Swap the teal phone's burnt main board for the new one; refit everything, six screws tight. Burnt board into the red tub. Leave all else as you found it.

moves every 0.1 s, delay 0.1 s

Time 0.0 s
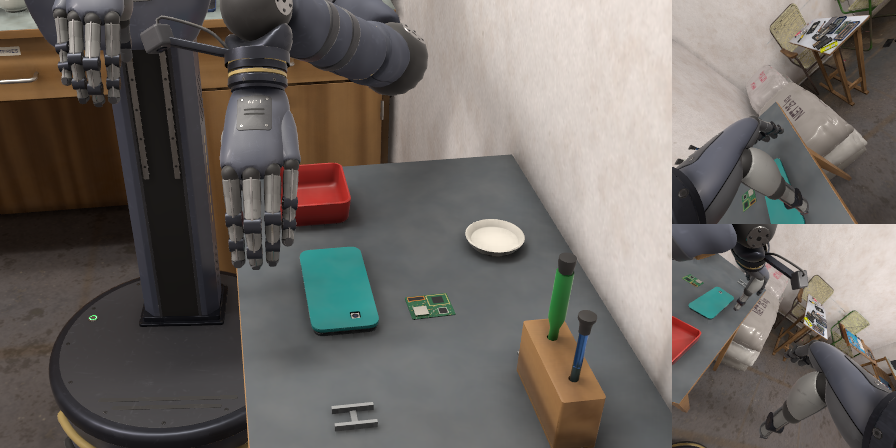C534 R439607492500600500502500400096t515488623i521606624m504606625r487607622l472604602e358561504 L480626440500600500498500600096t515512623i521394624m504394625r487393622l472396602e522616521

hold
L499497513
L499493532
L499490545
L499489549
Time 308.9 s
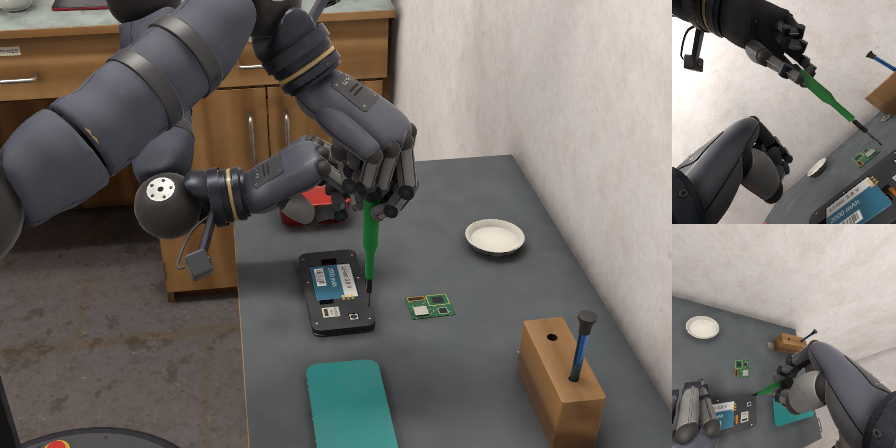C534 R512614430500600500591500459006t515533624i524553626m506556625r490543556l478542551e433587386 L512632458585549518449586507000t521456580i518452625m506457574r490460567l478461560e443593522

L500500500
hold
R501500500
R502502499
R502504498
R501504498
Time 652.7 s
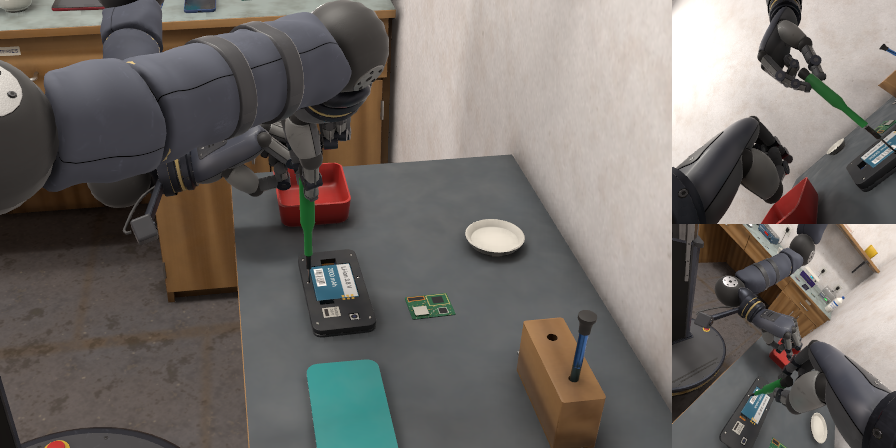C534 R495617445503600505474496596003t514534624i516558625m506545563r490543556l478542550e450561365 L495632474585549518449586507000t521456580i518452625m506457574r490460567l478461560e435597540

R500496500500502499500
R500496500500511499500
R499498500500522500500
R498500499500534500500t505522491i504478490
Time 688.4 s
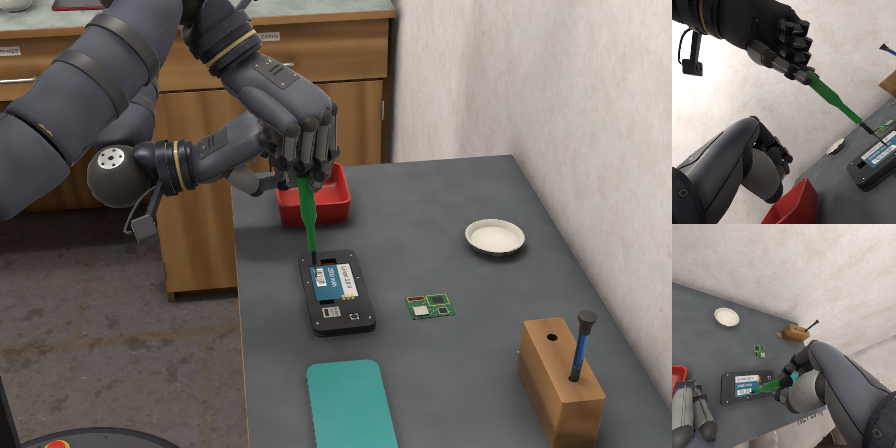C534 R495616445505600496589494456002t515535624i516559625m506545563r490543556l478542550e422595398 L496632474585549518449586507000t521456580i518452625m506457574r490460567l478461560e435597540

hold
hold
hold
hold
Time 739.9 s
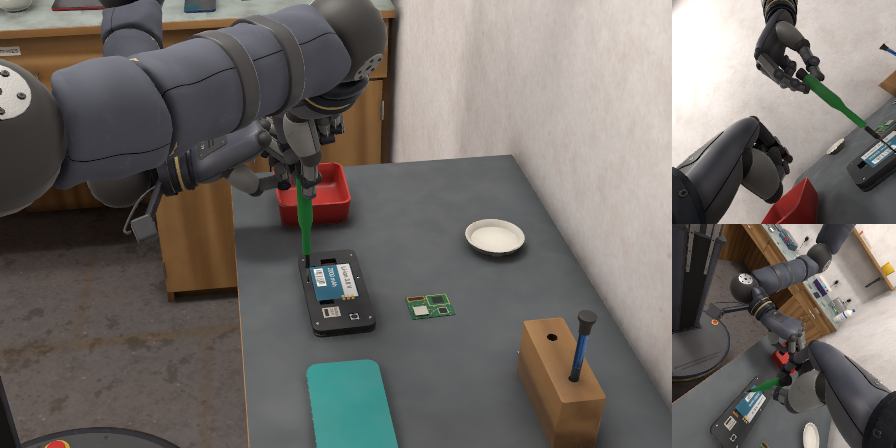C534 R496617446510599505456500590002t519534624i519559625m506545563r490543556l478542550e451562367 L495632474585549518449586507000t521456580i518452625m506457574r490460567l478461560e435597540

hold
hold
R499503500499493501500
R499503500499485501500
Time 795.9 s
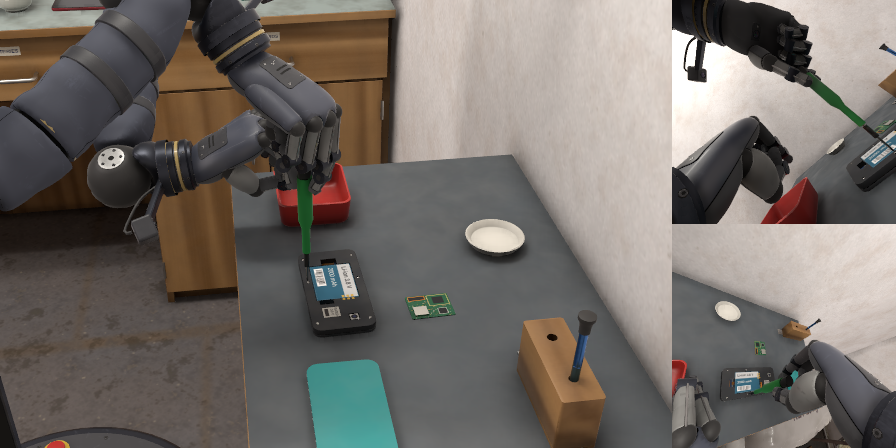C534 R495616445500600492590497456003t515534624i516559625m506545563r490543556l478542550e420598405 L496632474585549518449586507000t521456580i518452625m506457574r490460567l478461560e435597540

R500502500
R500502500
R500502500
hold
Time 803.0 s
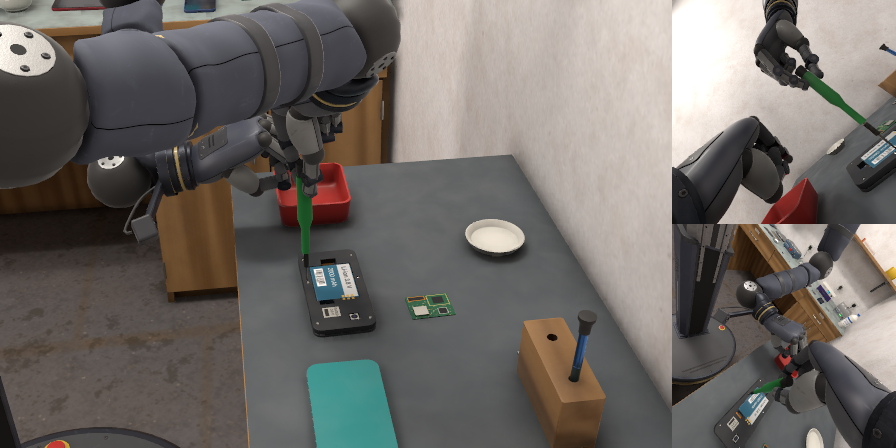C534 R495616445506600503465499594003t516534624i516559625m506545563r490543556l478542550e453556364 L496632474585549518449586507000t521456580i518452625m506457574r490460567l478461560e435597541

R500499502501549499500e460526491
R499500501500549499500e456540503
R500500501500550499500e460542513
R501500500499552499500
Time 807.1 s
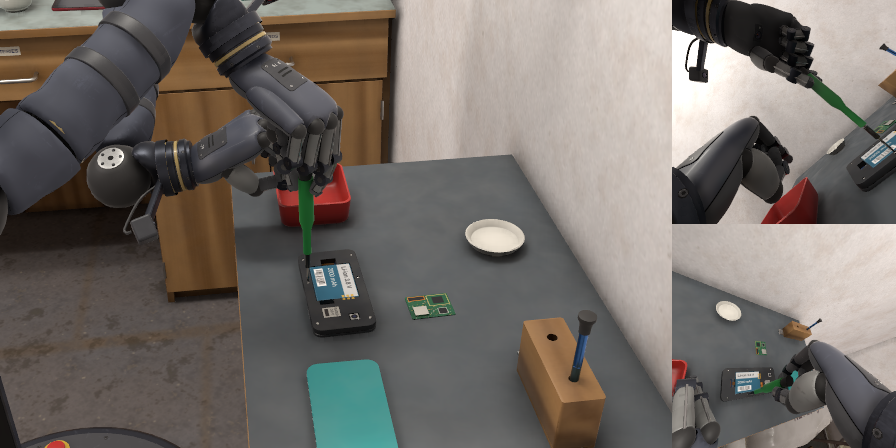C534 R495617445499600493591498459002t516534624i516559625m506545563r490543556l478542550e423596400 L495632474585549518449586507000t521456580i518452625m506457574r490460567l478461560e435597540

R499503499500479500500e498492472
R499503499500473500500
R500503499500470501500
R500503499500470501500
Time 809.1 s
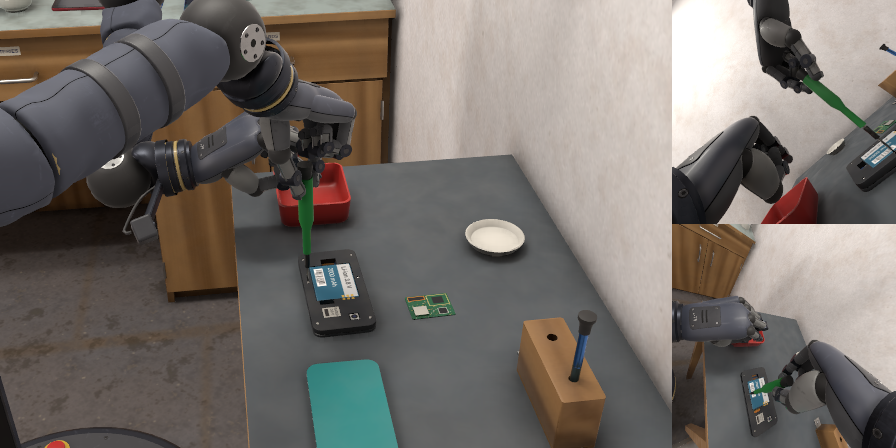C534 R495617446508600498554497584002t516534624i516559625m506545563r490543556l478542550e431571362 L495632474585549518449586507000t521456580i518452625m506457574r490460567l478461560e435597540

R500502499500476501500
R500502499500482500500
R500503499500490500500
hold
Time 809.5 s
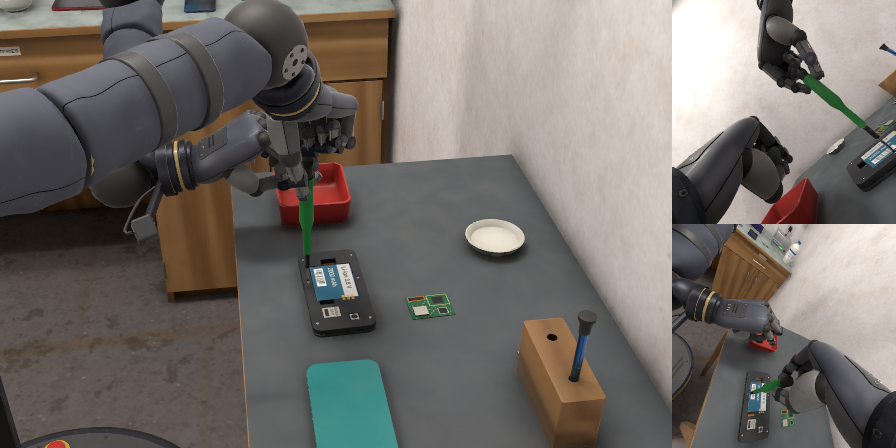C534 R495617446508600501524498597002t516534624i516559625m506545563r490543556l478542550e438566361 L496632474585549518449586507000t521456580i518452625m506457574r490460567l478461560e435597540

R499502500
hold
R499503500500499500500
R500503499500494500500
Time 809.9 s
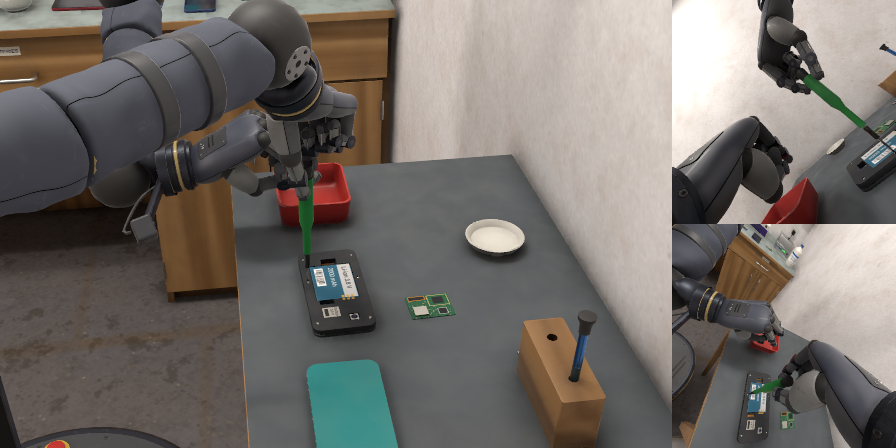C534 R495617446508600501524498597003t516534624i516559625m506545563r490543556l478542550e438566361 L495632474585549518449586507000t521456580i518452625m506457574r490460567l478461560e435597540

R499503499500487501500
R499503499500479501500
R500503500499473500500
R500503500499470500500
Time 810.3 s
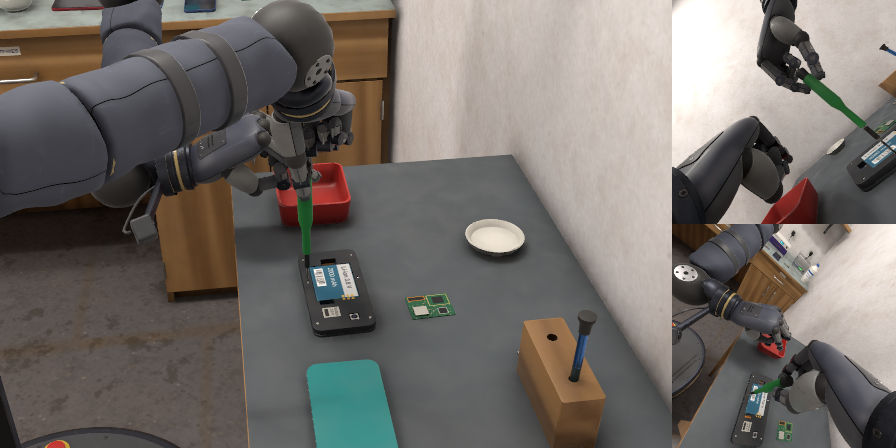C534 R495617445507600502501497600002t516534624i516559625m506545563r490543556l478542550e441564361 L495632474585549518449586507000t521456580i518452625m506457574r490460567l478461560e435597540

R500503500500469501500
R500503500500469501500
R500503500500470500500
R499502499500475500500
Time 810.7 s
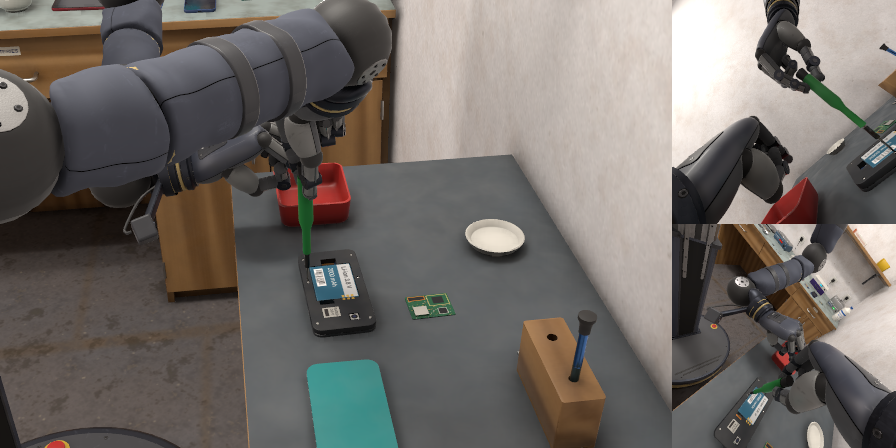C534 R495617446506600506454498589002t516534624i516559625m506545563r490543556l478542550e451564369 L495632474585549518449586507000t521456580i518452625m506457574r490460567l478461560e435597540

R499502499500482501500
R500503499500490501500
hold
hold
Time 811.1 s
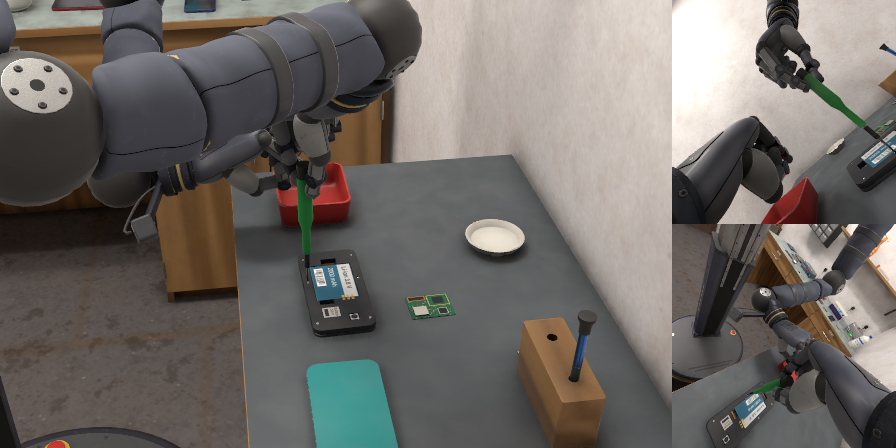C534 R495617446504600507439497579002t516534624i516559625m506545563r490543556l478542550e455563372 L496632474585549518449586507000t521456580i518452625m506457574r490460567l478461560e435597540

R500503500499494500500
R500503500499487500500
R500503500500479500500
R500503500500472500500e519494518
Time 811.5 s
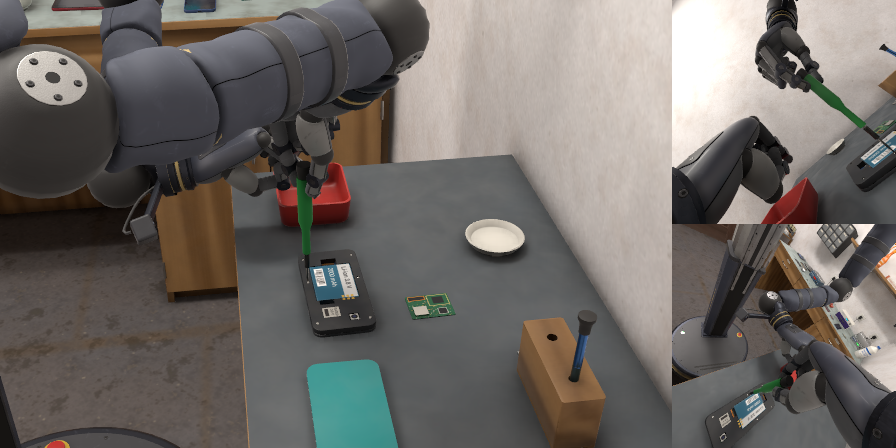C534 R495617446503600507430498571002t516534624i516559625m506545563r490543556l478542550e457563374 L495632474585549518449586507000t521456580i518452625m506457574r490460567l478461560e435597540

R500502500500469500500
R500503499499469500500
R500503499499470500500
R500503499499471500500
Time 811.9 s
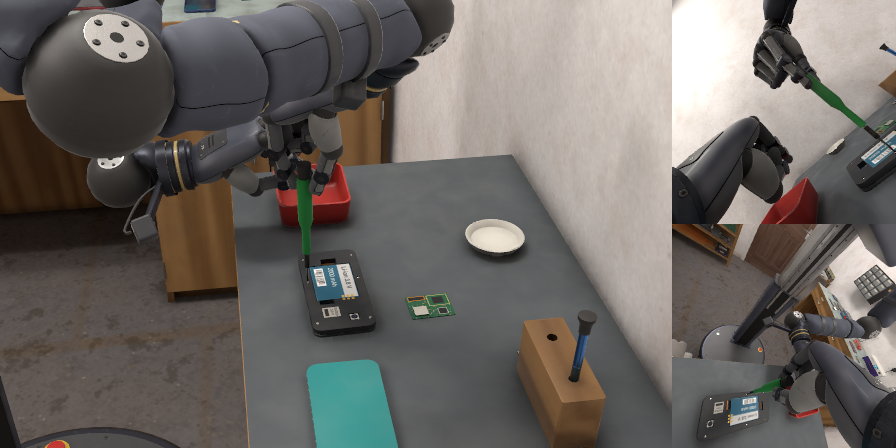C534 R495617446501600508406498534002t516534624i516559625m506545563r490543556l478542550e465560381 L496632474585549518449586507000t521456580i518452625m506457574r490460567l478461560e435597540

R500502500500476500500
R500502500500482500500e511492511
R500503499499490500500
hold
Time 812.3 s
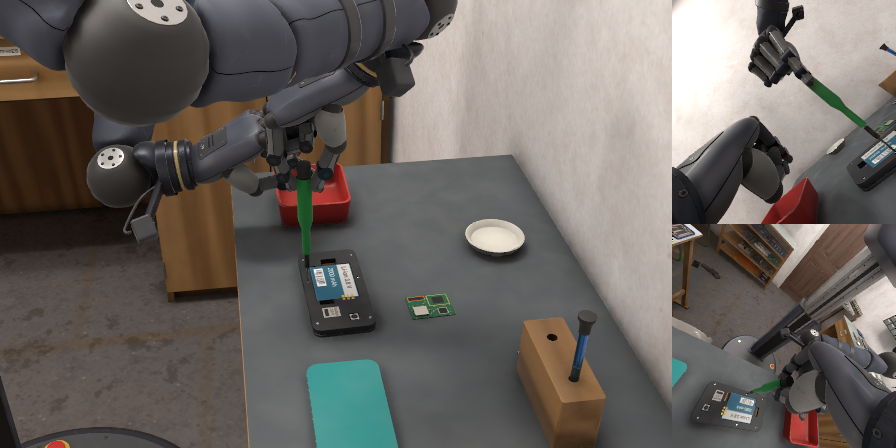C534 R495617446499600507400498504003t516534624i516559625m506545563r490543556l478542550e470558388 L495632474585549518449586507000t521456580i518452625m506457574r490460567l478461560e435597540

R499502499500499501500
hold
R500503500
hold
R500501500
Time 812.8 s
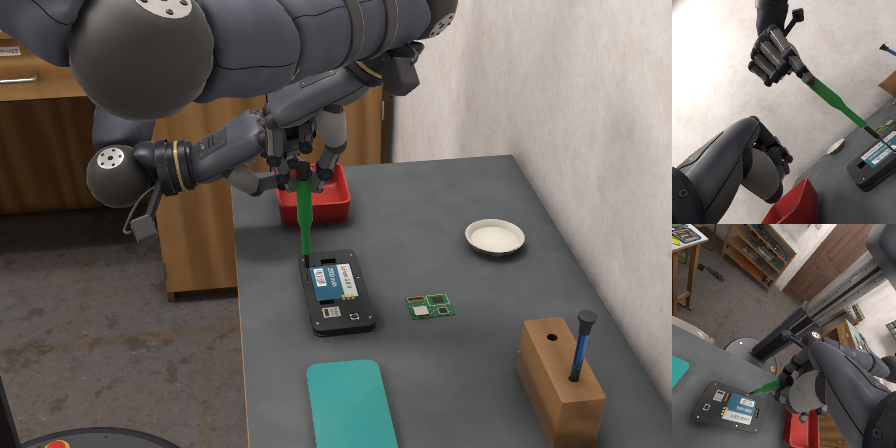C534 R495617446498600507400497502002t516534624i516559625m506545563r490543556l478542550e471557388 L495632474585549518449586507000t521456580i518452625m506457574r490460567l478461560e435597540

hold
R500499499
hold
R500499500
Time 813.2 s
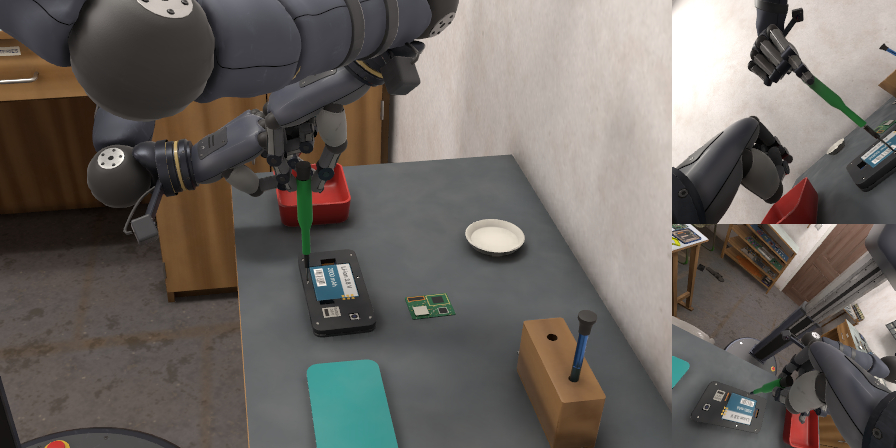C534 R495617445498600507400497502003t516534624i516559625m506545563r490543556l478542550e471557388 L496632474585549518449586507000t521456580i518452625m506457574r490460567l478461560e435597540

hold
hold
hold
R500499500
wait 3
R499501500
R499502500
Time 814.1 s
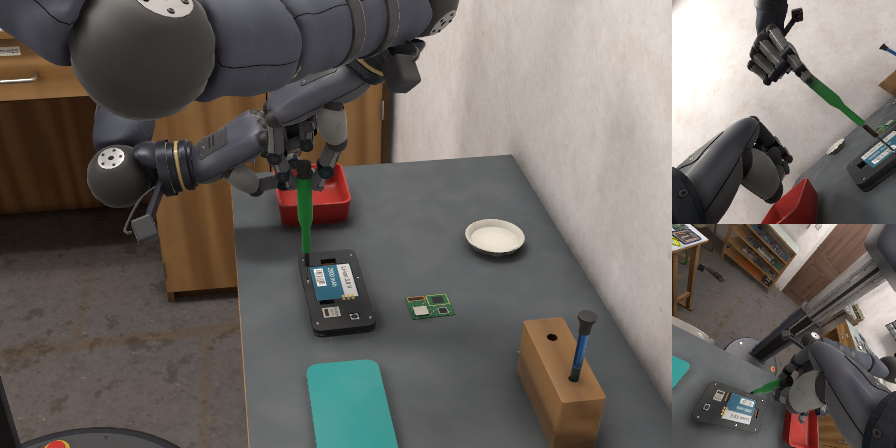C534 R495617446497600507400497502003t516534624i516559625m506545563r490543556l478542550e471557388 L496632474585549518449586507000t521456580i518452625m506457574r490460567l478461560e435597541

hold
hold
hold
R498500500
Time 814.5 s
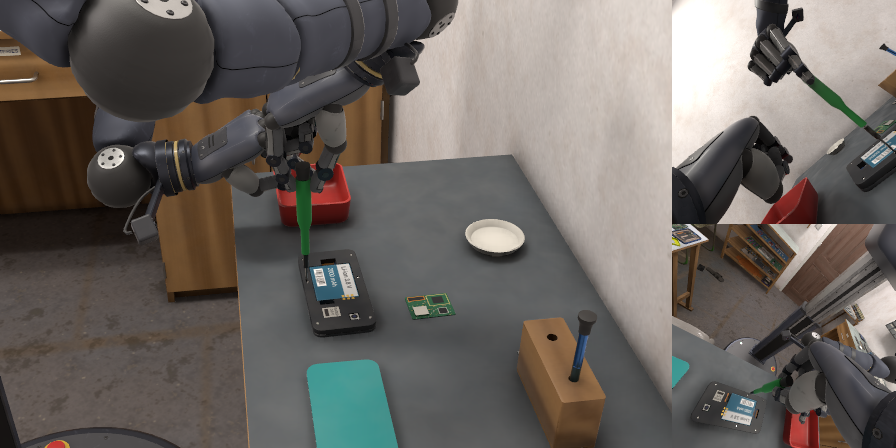C534 R494617446497600507400497502003t516534624i516559625m506545563r490543556l478542550e471557388 L496632474585549518449586507000t521456580i518452625m506457574r490460567l478461560e435597540

R496500500t501520493
R494500499
R492499499
R494500499
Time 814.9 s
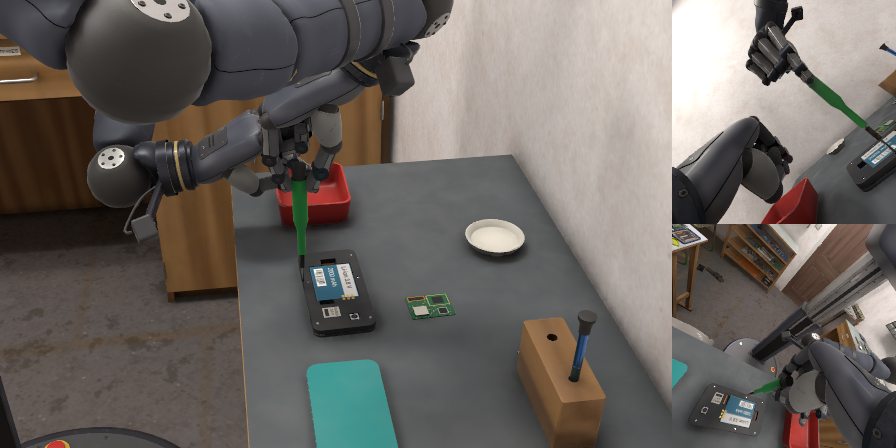C534 R493617445497600507400497502003t515534624i516559625m506545563r490543556l478542550e470558387 L496632474585549518449586507000t521456580i518452625m506457574r490460567l478461560e435597540

R498500499
hold
hold
R500498501500518500500 L498500511e502498510
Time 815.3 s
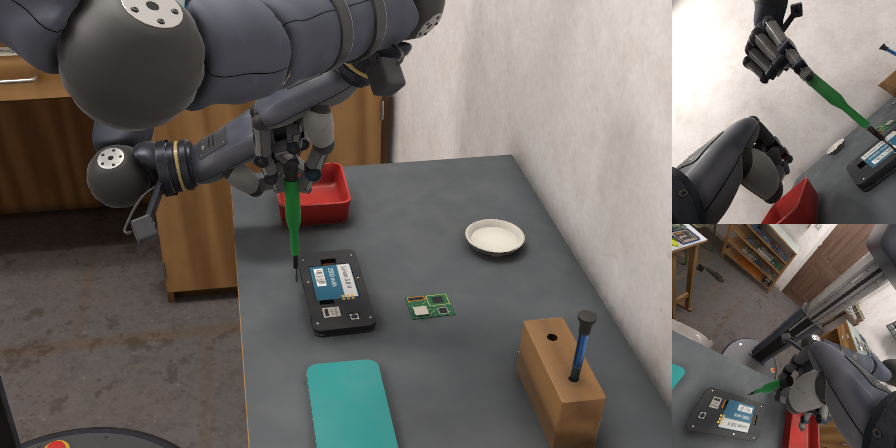C534 R492617445498600507400497502003t515534624i516559625m506545563r490543556l478542550e469558386 L496632474585549518449586507000t521456580i518452625m506457574r490460567l478461560e435597540

R500497501500536499500t503522491i504479491 L496500521e501496520
R499496499500544500500t503523491 L496500526e499496524
R499496500500544500500 L496500523e498496521
R499495501500544500500 L497500515
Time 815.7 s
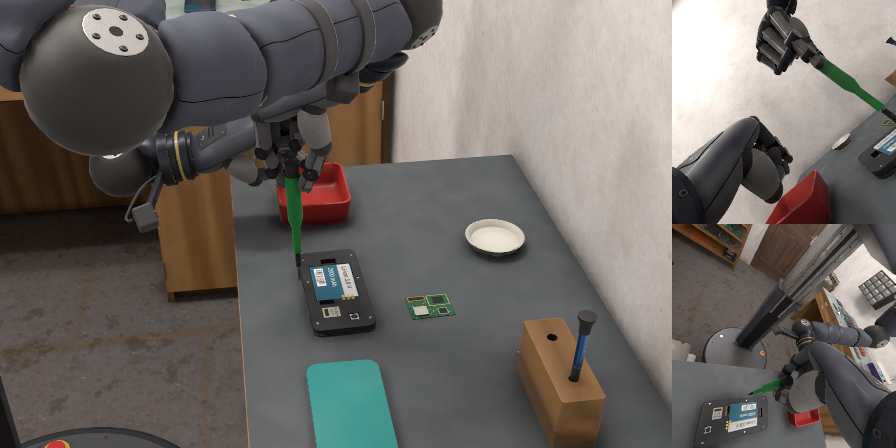C534 R492616445501600507414498550002t515535624i518559625m506545563r490543556l478542550e460560375 L494632482585549518449586507000t521456580i518452625m506457574r490460567l478461560e436595549

R500495502501544500500e473500470
R501497504501544500500
R501498506500543500500
R500499508500543500500
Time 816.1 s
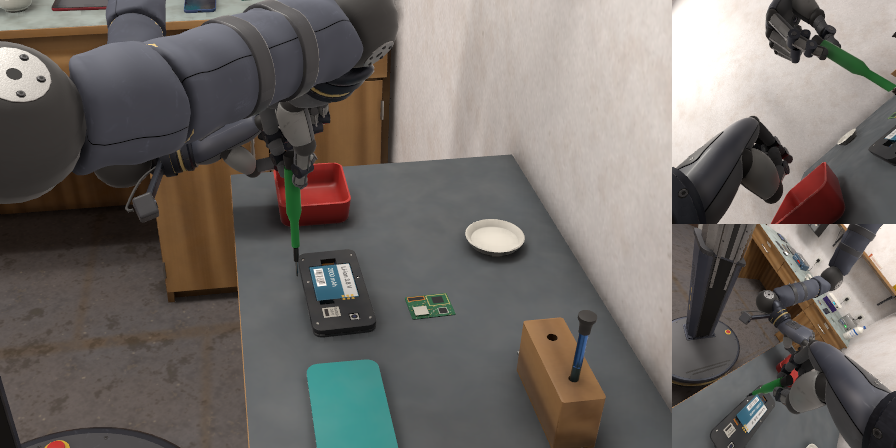C534 R492614447505600504462498592002t515535624i518559625m506545563r490543556l478542550e449560364 L494632485585549518449586507000t521456580i518452625m506457574r490460567l478461560e435595551

R501499510500544499500
R501500510500544499500t505522491i502478490
R500500510500544500500
R500500510500544500500
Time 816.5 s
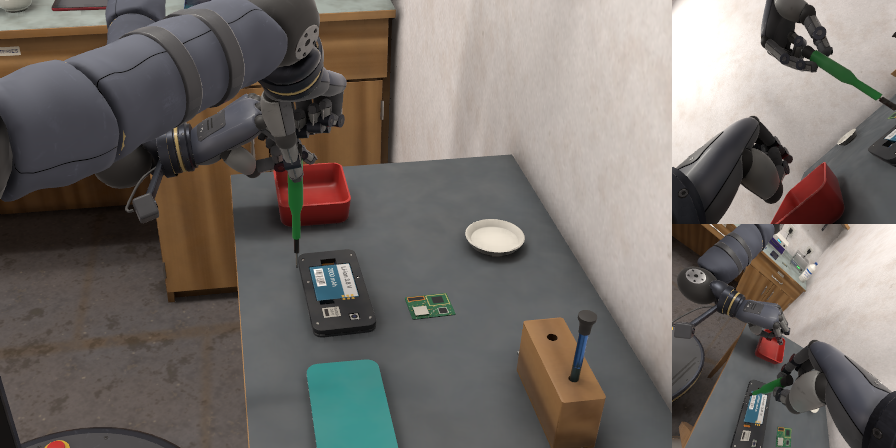C534 R493614450507600500517498599002t515535624i517559625m506545563r490543556l478542550e442562361 L494632485585549518449586507000t521456580i518452625m506457574r490460567l478461560e435595551

R501500509500544499500
R502500509500544499500
R502500509500544500500
R502501508500545500500
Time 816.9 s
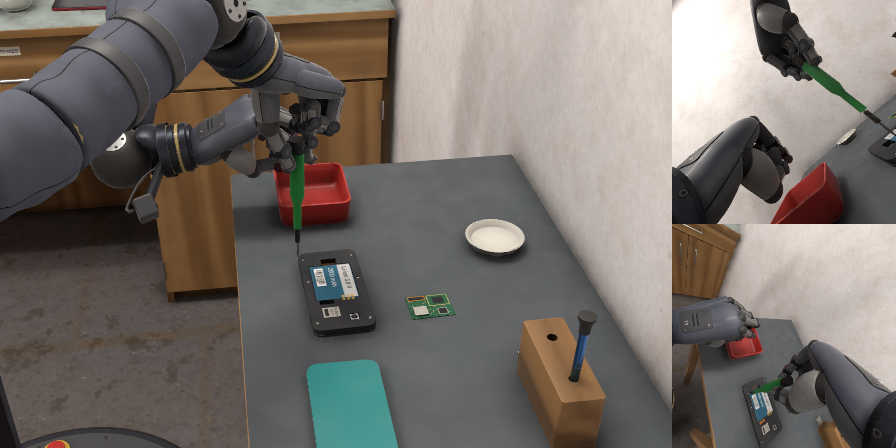C534 R493614453506600497573498569002t517535624i516559625m506545563r490543556l478542550e436574367 L494632485585549518449586507000t521456580i518452625m506457574r490460567l478461560e435595550

R502502507499545500500
R501503504498545500500
R500504502498545500500
R499504501499544501500
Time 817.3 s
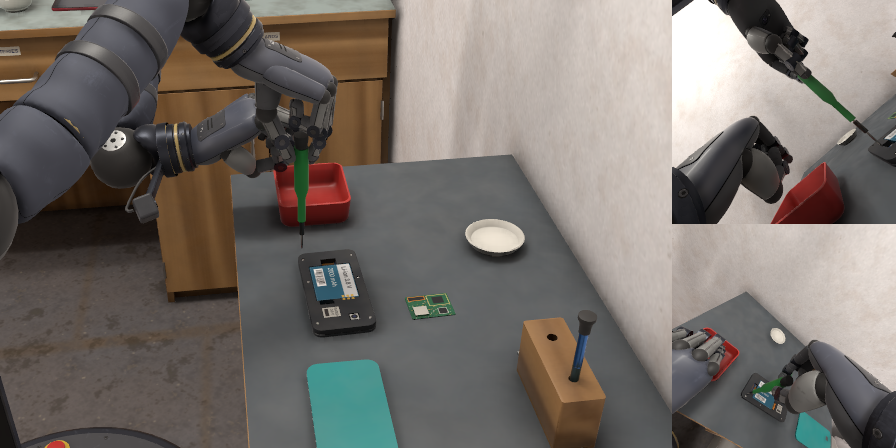C534 R494614456503600494599497510002t517535624i516559625m506545563r490543556l478542550e432588386 L494632485585549518449586507000t521456580i518452625m506457574r490460567l478461560e435595550

R499504500499541501500
R499503500499526501500
R499501500499510501500
hold
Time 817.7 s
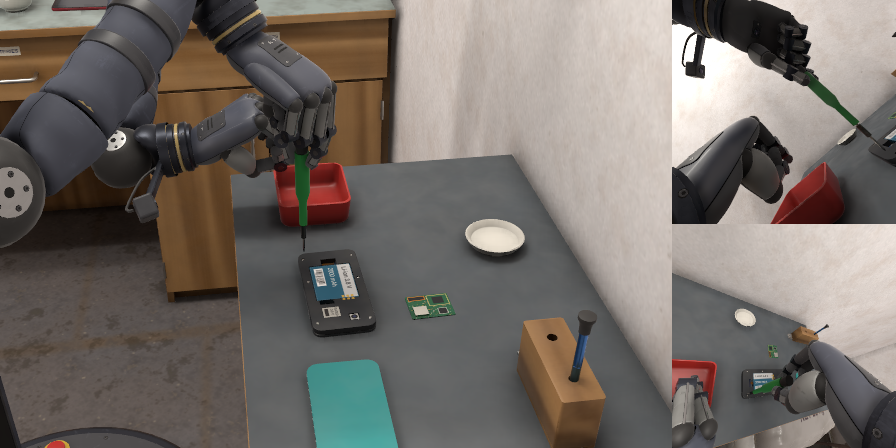C534 R494616456500600494590498457002t517535624i516559625m506545563r490543556l478542550e431595405 L494632485585549518449586507000t521456580i518452625m506457574r490460567l478461560e435595550

R499500500499500500500
hold
hold
R500500500t502522491
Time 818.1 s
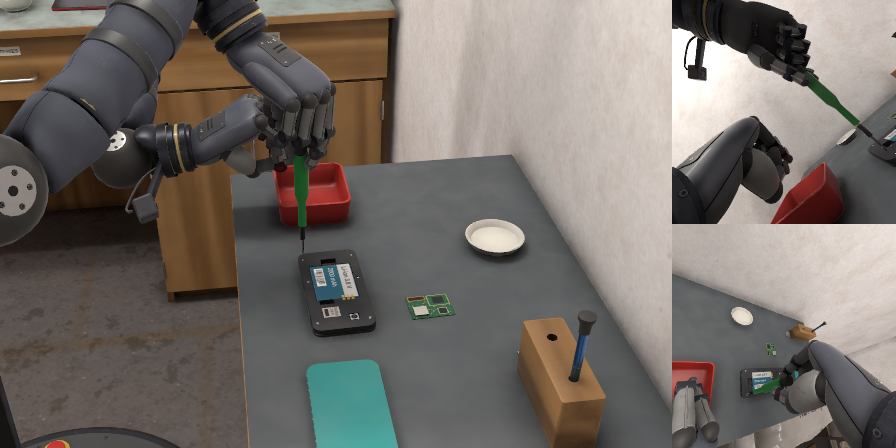C534 R493616456499600493590497456002t517535624i516559625m506545563r490543556l478542550e431595406 L494632484585549518449586507000t521456580i518452625m506457574r490460567l478461560e435595550

hold
hold
R501500499
hold
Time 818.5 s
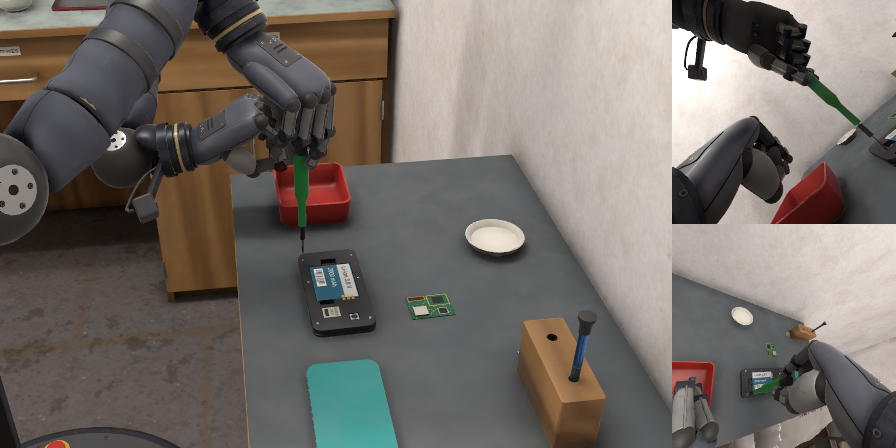C534 R494616456499600493590498456002t517535624i516559625m506545563r490543556l478542550e431595406 L494632485585549518449586507000t521456580i518452625m506457574r490460567l478461560e435595550

hold
hold
hold
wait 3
Rt501522491
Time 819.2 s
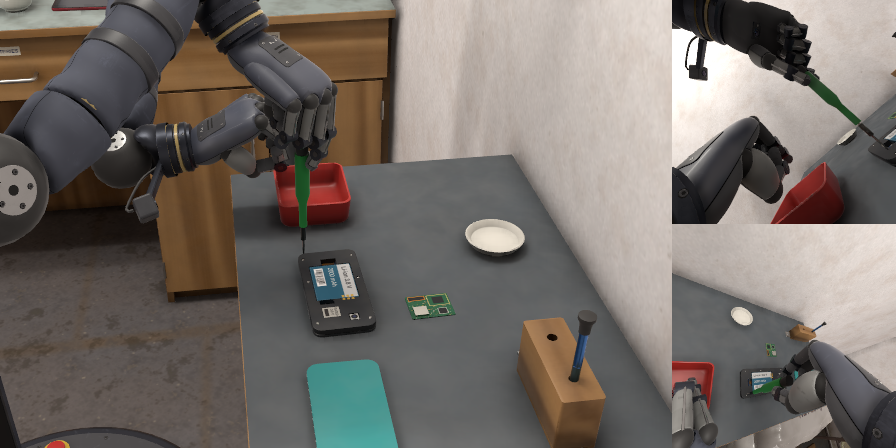C534 R494616456499600493590498456002t517535624i516559625m506545563r490543556l478542550e431595406 L494632485585549518449586507000t521456580i518452625m506457574r490460567l478461560e435595550

hold
hold
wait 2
R499500501
hold
